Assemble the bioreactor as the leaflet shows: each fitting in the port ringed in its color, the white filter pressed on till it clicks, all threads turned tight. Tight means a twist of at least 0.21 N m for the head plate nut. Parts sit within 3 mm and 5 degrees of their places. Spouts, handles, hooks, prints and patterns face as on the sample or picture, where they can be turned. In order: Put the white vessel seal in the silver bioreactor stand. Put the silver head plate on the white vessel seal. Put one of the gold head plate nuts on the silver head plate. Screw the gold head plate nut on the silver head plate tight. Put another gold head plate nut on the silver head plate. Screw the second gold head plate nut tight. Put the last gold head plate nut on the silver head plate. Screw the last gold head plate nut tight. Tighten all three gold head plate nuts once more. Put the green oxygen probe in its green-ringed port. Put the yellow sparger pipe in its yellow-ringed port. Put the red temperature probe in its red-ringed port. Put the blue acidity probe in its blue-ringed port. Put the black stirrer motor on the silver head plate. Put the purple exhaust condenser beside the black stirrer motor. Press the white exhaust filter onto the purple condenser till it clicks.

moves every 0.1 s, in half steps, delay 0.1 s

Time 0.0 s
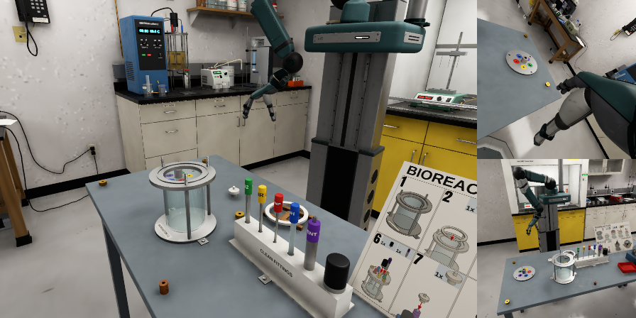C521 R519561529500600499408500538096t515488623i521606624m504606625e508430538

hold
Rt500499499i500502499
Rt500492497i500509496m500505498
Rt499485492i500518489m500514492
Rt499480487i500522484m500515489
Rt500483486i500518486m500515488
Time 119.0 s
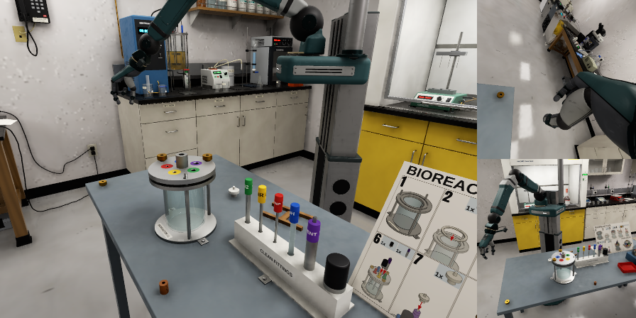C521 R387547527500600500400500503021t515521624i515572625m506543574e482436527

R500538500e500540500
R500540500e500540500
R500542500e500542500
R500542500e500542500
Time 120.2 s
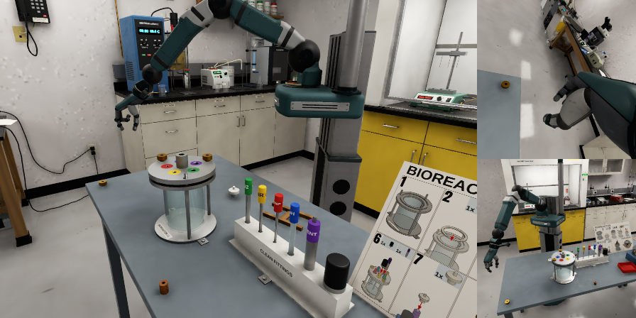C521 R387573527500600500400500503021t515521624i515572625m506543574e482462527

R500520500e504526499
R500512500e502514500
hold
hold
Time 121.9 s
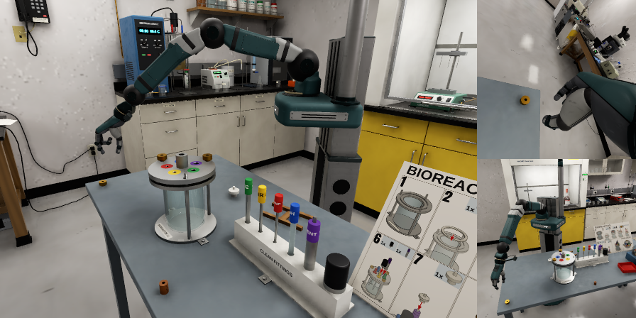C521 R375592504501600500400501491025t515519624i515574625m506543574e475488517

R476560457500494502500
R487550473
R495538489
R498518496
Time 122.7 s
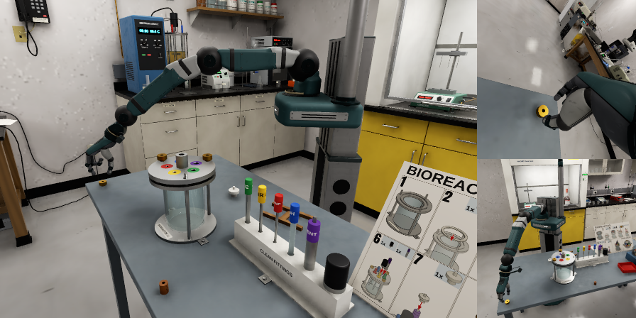C521 R370607494500600500401500486025t515519624i515574625m506543574e472508512

R500512500
R500526498
R499536496
R499538496
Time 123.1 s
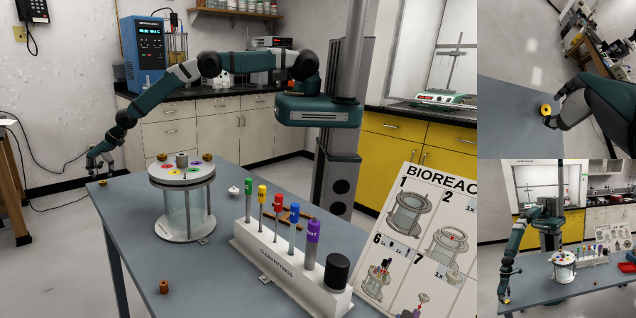C521 R370610494500600500401500486025t515519624i515574625m506543574e472511512

R500534498
R500526500
hold
R500502500
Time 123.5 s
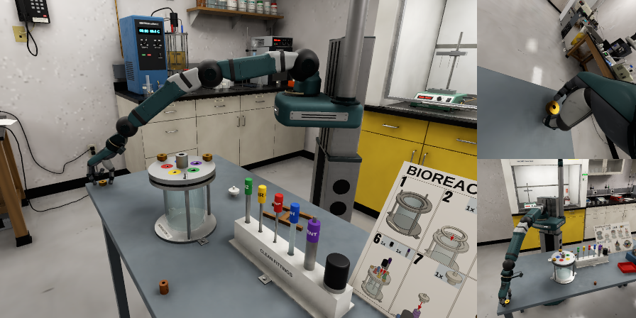C521 R370617494500600500401500486025t515519624i515574625m506543574e473519512

hold
hold
Rt500505500i500496500
hold
Ri500496500
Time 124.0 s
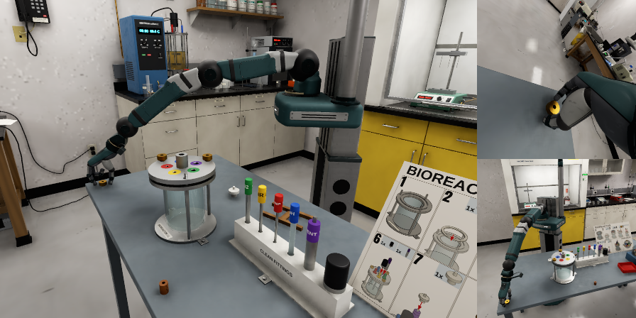C521 R370617493500600500401500486022t515521624i515573625m506543574e473519512

Rt500503500i500496500
Rt500503500i500496500
Ri500496500
Rt500503500i500496500
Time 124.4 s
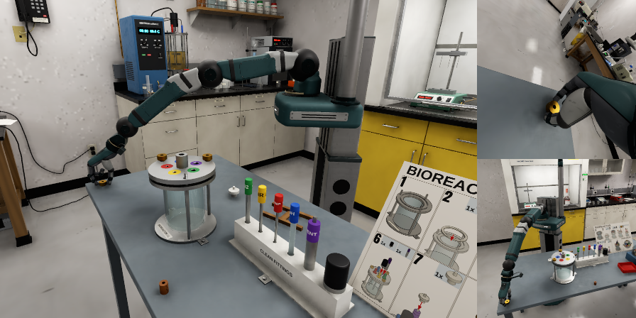C521 R370617493500600500401500486016t515525624i515568625m506543574e473519512

Rt500503500i500496500
Rt500503500i500495500
Rt500501500i500498500
Rt500505499i501494498m500500498
Rt501511497i502490496m500500497
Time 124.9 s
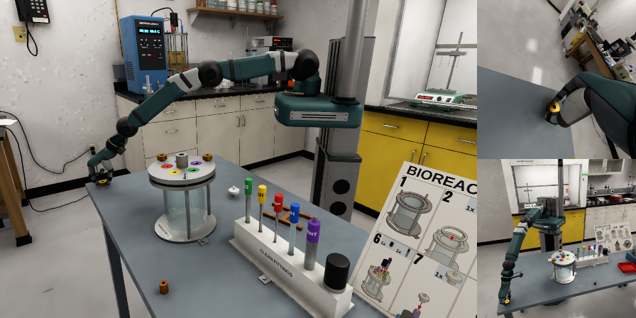C521 R370617493500600500401500486013t515526624i515565626m506543574e473519512

Rt501513497i502488496m500500497
Rt501513497m500500497
Rm500500497
Rm500500497
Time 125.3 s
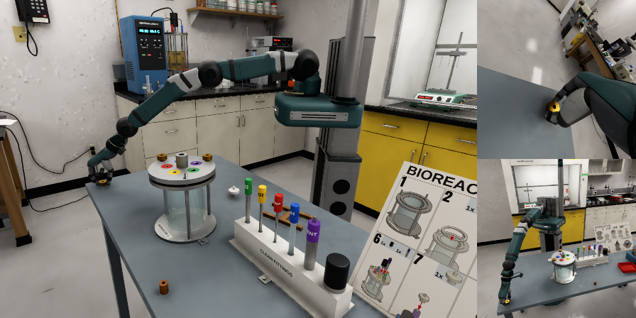C521 R370617493500600500401500486011t515528624i516564625m507544571e473519512

Rm500500497
R500490500
R500470500m500500497
R504442498
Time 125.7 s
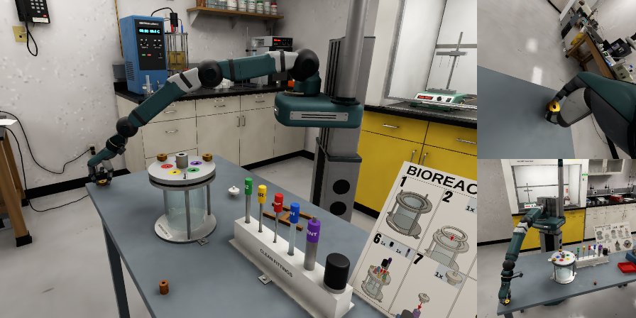C521 R370616493500600500401500486011t515528624i516564625m507544567e472516512

R511416491500498500500m500500497
R524404481500496500500
R537406471500494500500
R548414462500494500500m500501499
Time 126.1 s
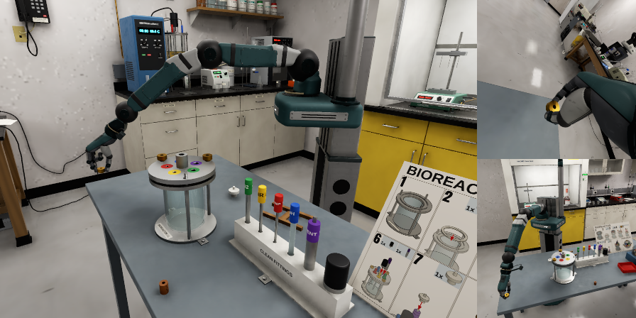C521 R372600491499600500401499484011t515528624i516564625m507544564e473499511

R556424453500492498500
R565434443500490498500
R569444439500488498500
R575452436502486498500
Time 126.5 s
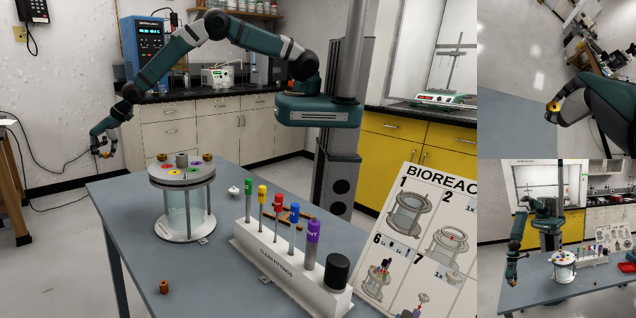C521 R384583482499600500402499478011t515528624i516564625m507545563e480477507

R576458434500486498500
R578464432500486498500
R578466430500484498500
R580468429500484500500
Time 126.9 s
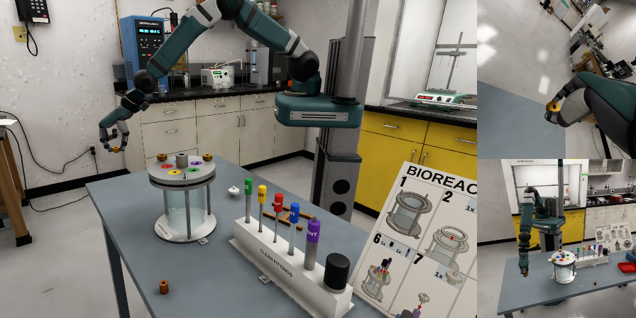C521 R401574468499600500405499468011t515528624i516564625m507545563e490463502

R580468429500484500500
R580468429500482498500
R580468429500482498500
R580468429500482498500
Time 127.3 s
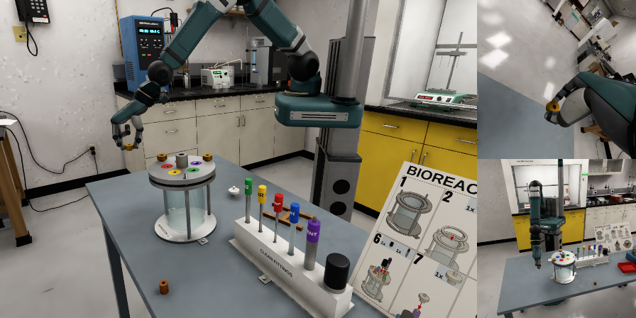C521 R418567453499600500410499457011t515528624i516564625m507545563e500454497

R578468432500482498500
R580468431500482500500
R580468429500480500500
R580468429500480498500
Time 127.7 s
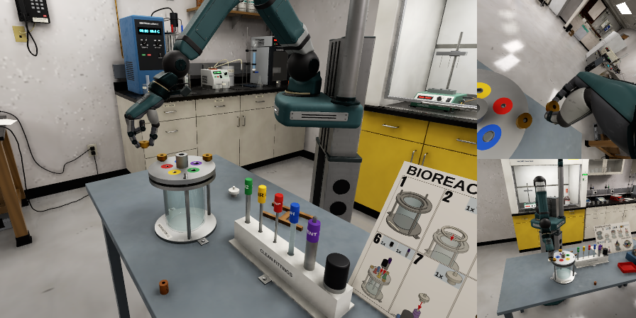C521 R435560439499600500417499445011t515528624i516564625m507545563e510447493

R580468429500480498500
R582470429500480500500
R584476429500480500500t502512497
R578496434500482498500
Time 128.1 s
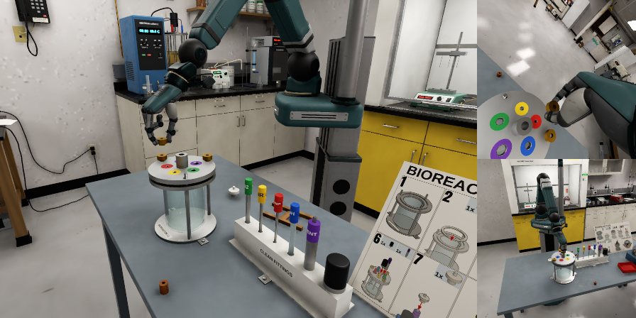C521 R454552422499600500428499431011t515528624i516564625m507545563e522441490

R569522439500484498500
R551538455500488500500
R526542479500494500500
R509532493
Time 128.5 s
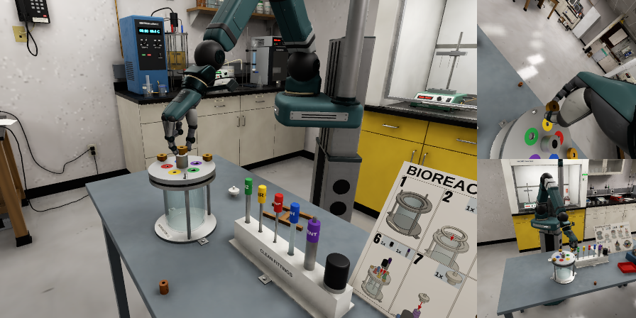C521 R467558411500600500436500423011t516528624i516564625m507545563e523444484

hold
R502502500
hold
hold
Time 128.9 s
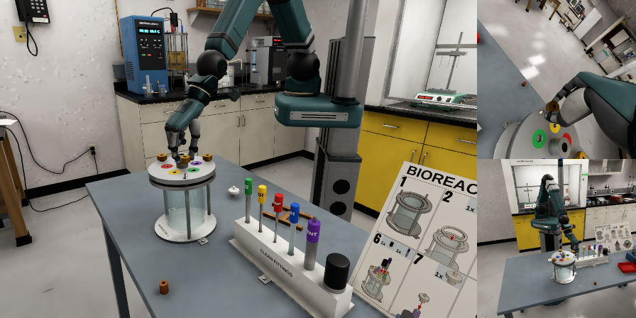C521 R467561411500600500436500423011t516528624i516564625m507545563e522445483

hold
R500514498
R500528498
R500532498
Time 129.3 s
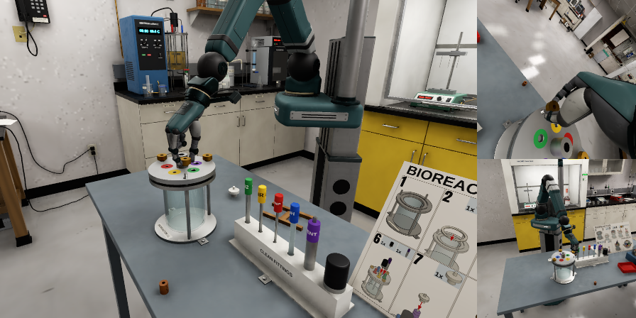C521 R467563411500600500436500423011t516528624i516564625m507545563e522446482

R500528498
R500522500
R500516502
R500510502
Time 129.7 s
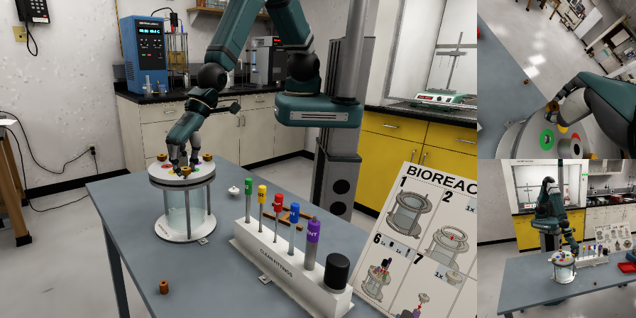C521 R467568410500600500436500423011t516528624i516564625m507545563e519449479

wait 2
R500502500t501506499i501495499
Rt500499500i500499500
Rt500498500i500502500
Rt500496500i500504500
Rt500496500i500504500
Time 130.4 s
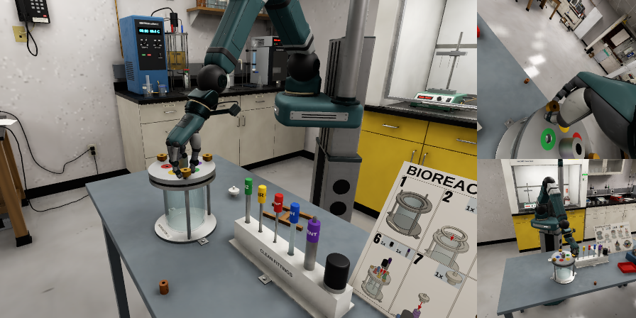C521 R467569411500600500436500423014t516526624i516565625m507545563e519449479

Rm500500501
Ri500503500m500499505
Rm500500506
Ri500502500m500500506
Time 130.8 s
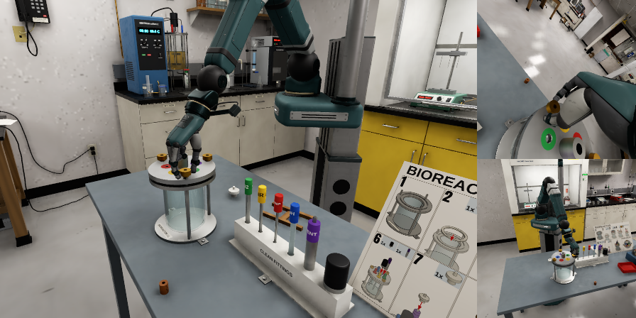C521 R467569411500600500436500423019t515523624i516569625m507544565e519449479

Rm500500506
hold
Rm499499503
hold
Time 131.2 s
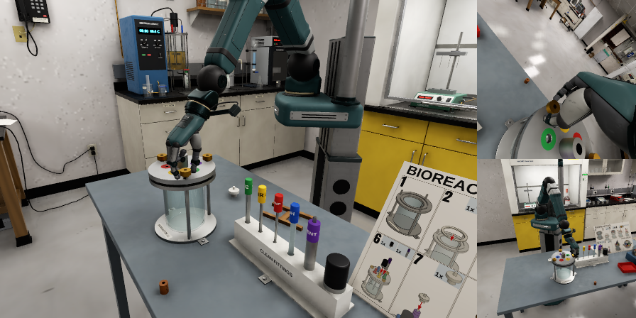C521 R467569411500600500436500423020t515522624i516571625m507544572e519449479

R507498495500498500500m500500501
R518496486500494500500
R527496491500494500500
R529498508
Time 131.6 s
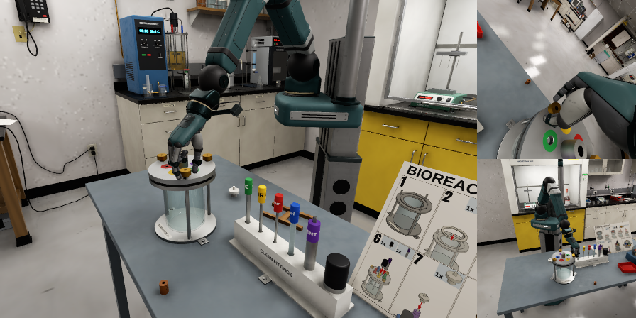C521 R469569409500600500437500422020t515522624i516571625m506543574e520449478

R519498522
R499500522500502500500
R482500520500506500500
R474502521500506500500
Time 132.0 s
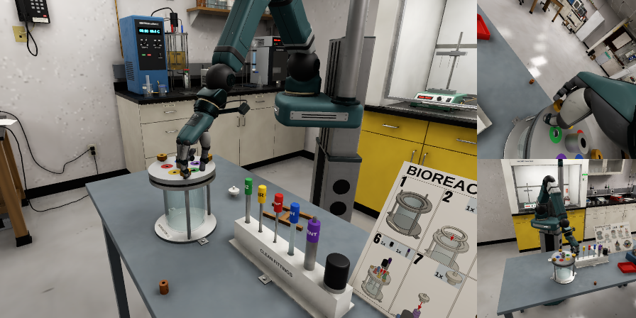C521 R472569412500600500438500422021t515522624i516573625m507544574e521447480

R471502528500508500500i498496500
R472502530500508500500i498492499
R469502508i499490499
R458500471502502500500i500492499
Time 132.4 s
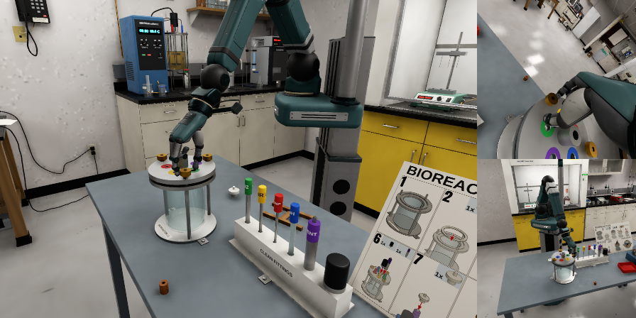C521 R467569416499600499434499425022t515522624i515576626m507544574e519447482

R464500456i500499500
R494502467500498500500i501502500
R517498478500494500500i500502500
R526498479500494500500
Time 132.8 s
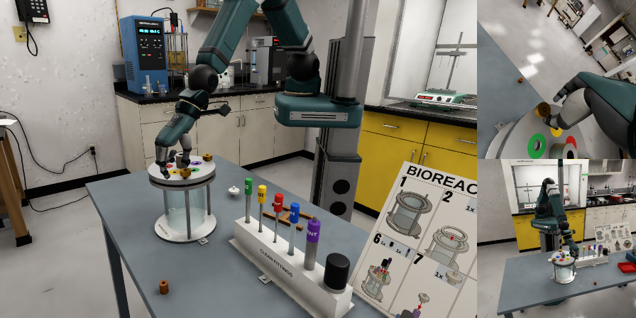C521 R462569409500600500435500424023t510520624i515571625m507544574e517451478

R527500474498494500500t508504500
R525500475498494500500t510509500
R530498494t510513499
R540500531500498500500t505513499
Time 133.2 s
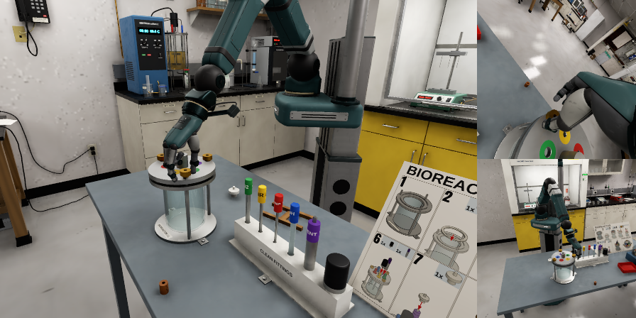C521 R468569405500600500438500421024t516518625i515571625m507544574e520451477

R532500548500500500500t500503500
R505498538500504500500t497498500
R483500522500506500500
R474502521500506500500
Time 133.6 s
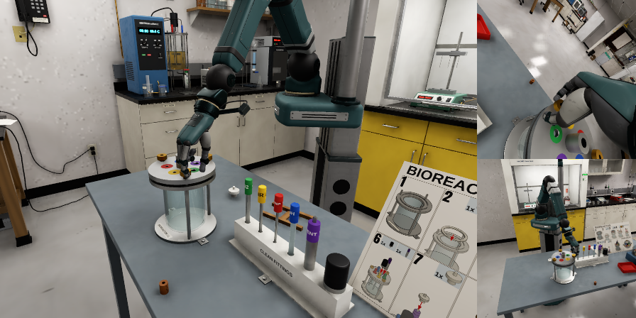C521 R472569412500600500438499422020t517524624i516574625m507544574e521447480

R471502528500508500500
R474502530500508498500i499493500
R469500508i500490499
R458500471502502500500i501491499
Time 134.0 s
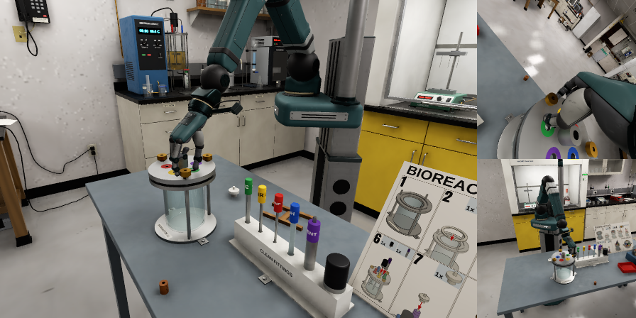C521 R467569416500600499434500425021t516522624i514574626m507544574e519448481

R464500456500498500500i501498500
R491502465500496500500i500502500
R517500478500494500500
R526498481498494500500
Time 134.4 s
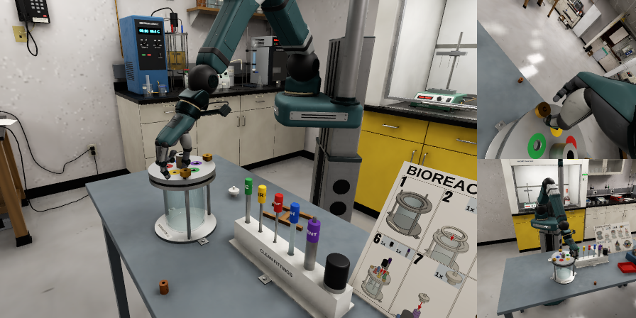C521 R461569409500600500435500424022t512520624i515570625m507544574e517451478

R527500476498494500500t508504501
R525500473498494500500t511508501
R529498492t510513500
R540500529500498500500t506513499
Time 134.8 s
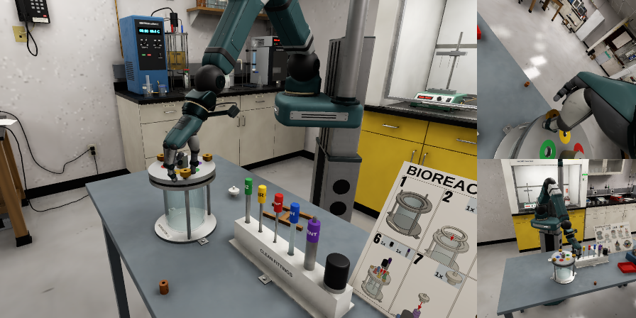C521 R468569405500600500438500421025t516518625i515572625m507544574e520451477

R533500550500500500500t500503499
R507498539500504500500t497498500
R483500522500506500500
R474502519500506500500
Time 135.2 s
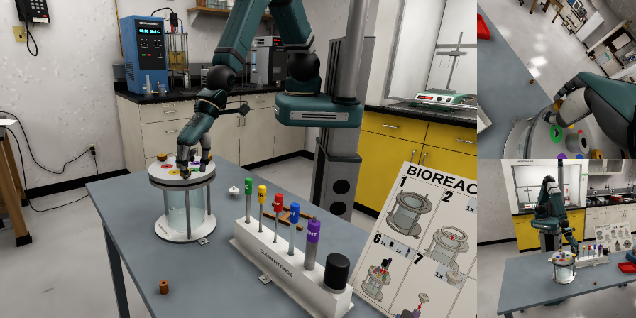C521 R473569412499600499438499422019t518524624i516573625m507544574e521447480

R471502528500508498500i499496500
R472500530502508498500t499499500i499493500
R469500508i499490499
R458500471500502500500i500491499
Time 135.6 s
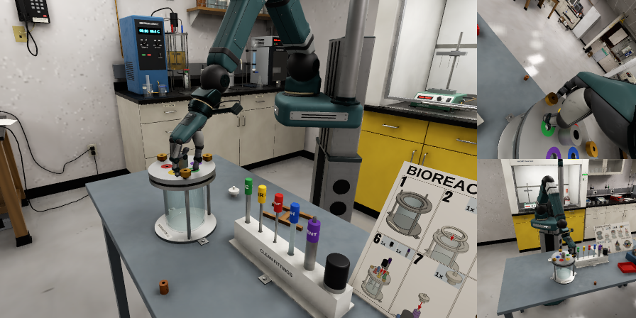C521 R467569416500600500434500425023t516522624i515577626m507544574e519447482

R464502454500500500500i500498500
R493502465500496500500i501501500
R517498478500494500500i500502500
R526498481498494500500
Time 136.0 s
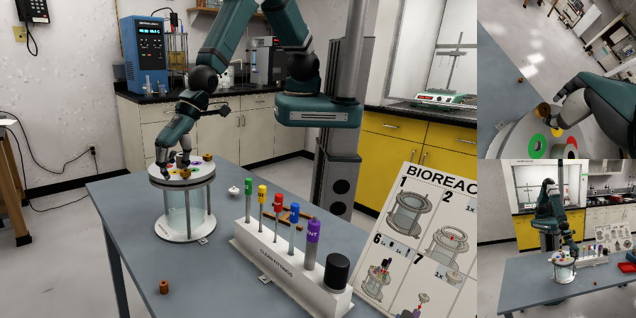C521 R461570409500600500435500424022t511520624i515570625m507544574e517451478

R527500476498494500500t508504500i500501500
R525498475498494500500t511508500
R530498494t511513499
R540500529500498500500t507513499
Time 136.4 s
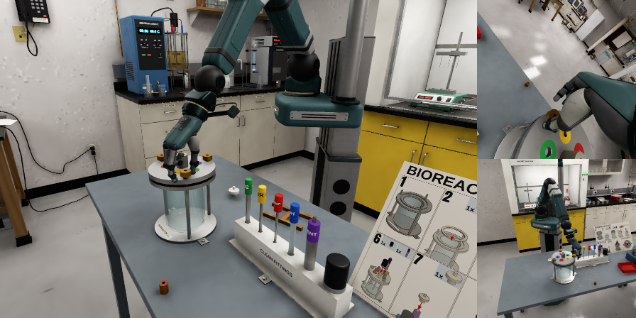C521 R467569405500600500438500421028t514514625i515571625m507544574e519451476

R532500548500500500500t501504500
R505498538500504500500t497498500
R483500522500506500500
R474502521500506500500t497497500
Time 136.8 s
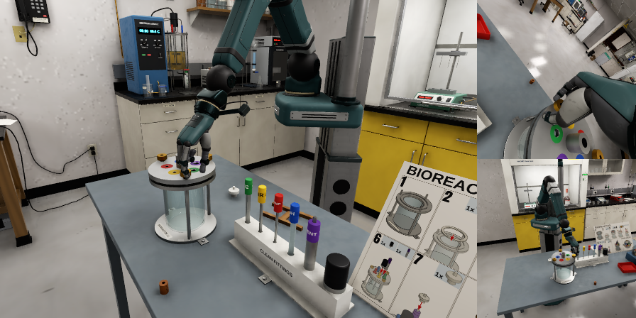C521 R472569412499600500438499422019t518525624i516573625m507544574e521448480

R473502528500508500500i498497500
R474502530502508498500i498493499
R469500508i499490499
R458500471500502500500i501491499
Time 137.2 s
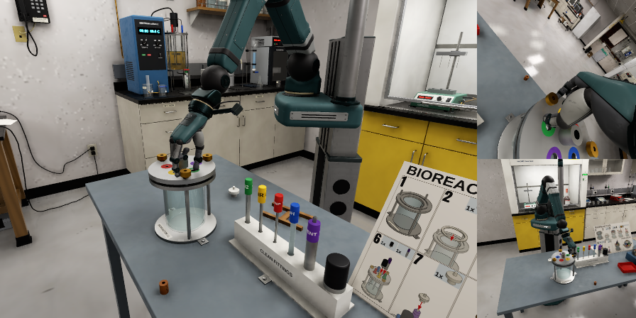C521 R467569416500600500434499425023t515522624i514577626m507544574e519448481

R464500454500500500500i501498500
R491502465500496500500i501501500
R517500478500494500500
R526498481498494500500t504503500
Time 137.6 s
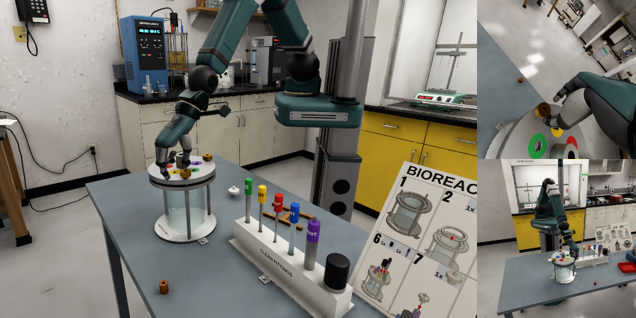C521 R462570409500600500435500424023t510519624i515571625m507544574e517452478

R527500476498494500500t508504500
R527498474498494500500t511509500
R530498494498496500500t510513500
R540500529t506512499
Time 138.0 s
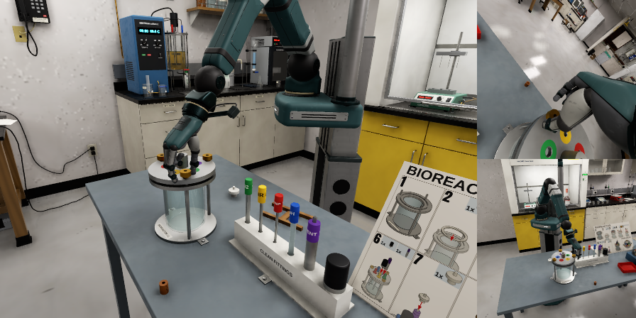C521 R467570405500600500438500422028t514515625i516571625m507544574e519452476

R532500548500500500500t500503500
R505498538500504500500t497498500
R483500522500506500500
R474502521502506500500i499500500
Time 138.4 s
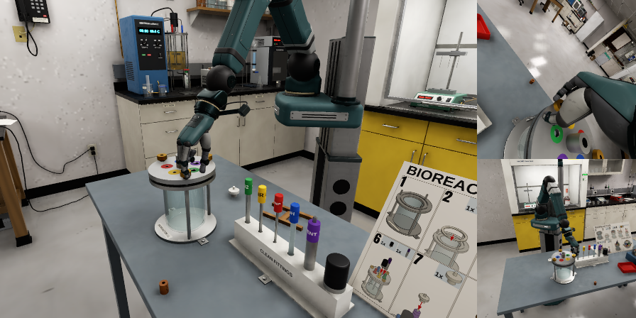C521 R472569412499600499438499422018t518524624i516572625m507544574e521448480

R473502528502506500500i498497500
R474502530500508498500t499499500
R469502508i499490499
R456500471i500491499
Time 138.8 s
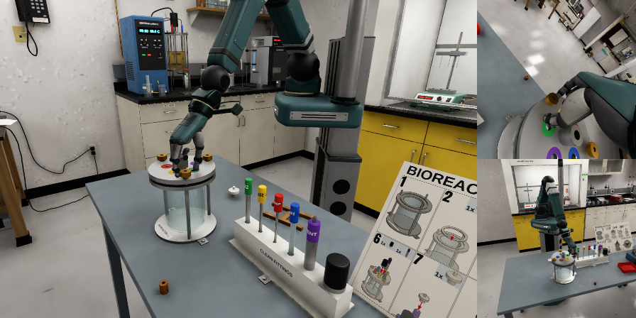C521 R467570416500600499434499425023t516522624i515577626m507544574e519448481

R459500461500500500500i500498500
R479500478i500501500
hold
R500498502
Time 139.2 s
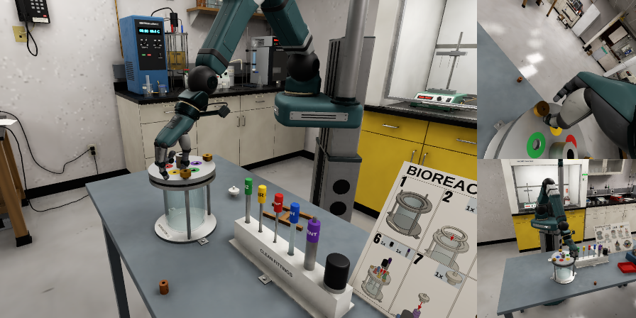C521 R460570410500600500433500425020t515521624i515571625m507544574e516452479

hold
hold
R511500493500498500500
R520500483500496500500
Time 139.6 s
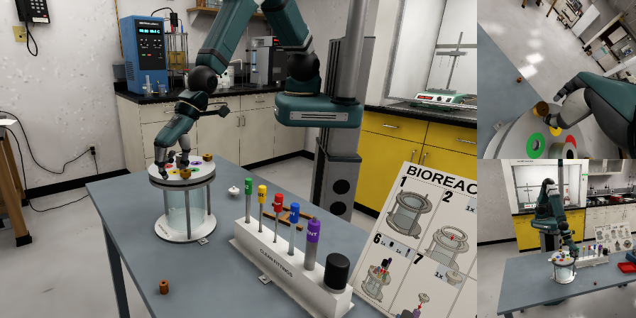C521 R460570410500600500433500425021t515522624i515571625m507544574e516452479

R524500479500494500500
R526500479500494500500t506501500
R529498476500494500500t511504501
R527498478500494500500t514509500
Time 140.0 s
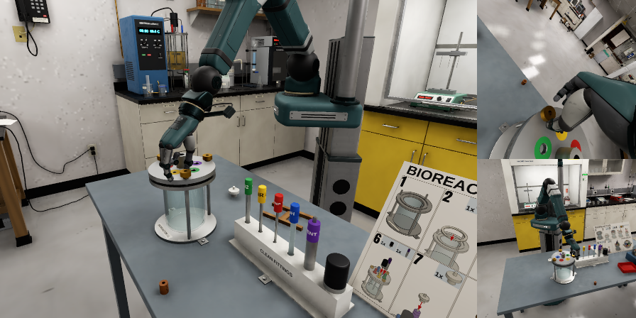C521 R466570407500600500437500422029t507513624i515571625m507544574e518452477

R533500508t511512500
R540502543t503507499
R520498548498504500500t497501500
R494498531500506500500t496498500
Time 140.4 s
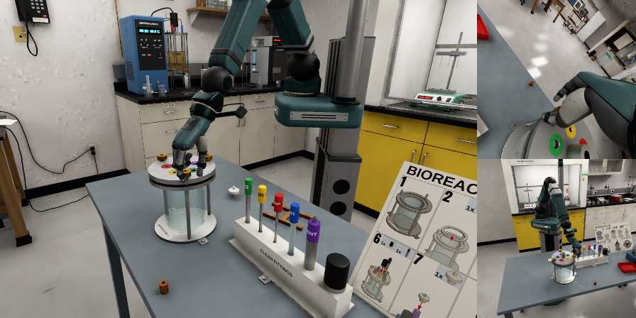C521 R473570411500600500439500421018t519524624i515571625m507544574e521448479

R478502519502506500500
R471502524502506500500t498498500
R472502530500508500500t499499500
R473502524500508498500i499491499
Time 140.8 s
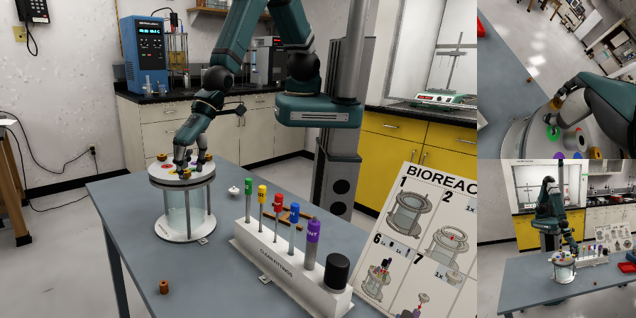C521 R469570414499600500436499423024t516522624i515579626m507544574e520448481

R463500491i501490499
R456500457
R477502459500498500500i501500500
R507500473500494500500
